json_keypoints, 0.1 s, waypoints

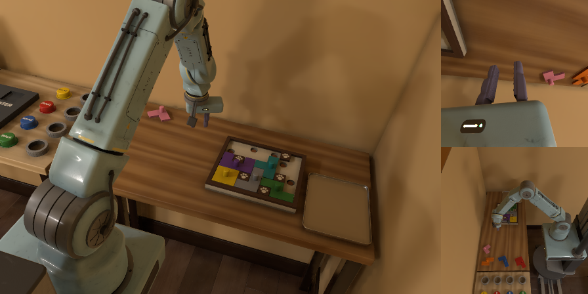R 579 -37 75, 7 4 -100, -42 91 1, 28. Base. Camera -249 -307 726, 74 16 -65, 28 -96 7
{"arm": {"points": [570.4, -42.7, 194.6, 588.7, -58.9, 74.8, 568.7, -15.8, 75.3]}, "base": [0.0, 0.0, 0.000]}

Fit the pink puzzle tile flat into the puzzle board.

{"arm": {"points": [623.6, 51.3, 191.3, 642.0, 32.1, 71.9, 633.5, 78.9, 72.5]}}
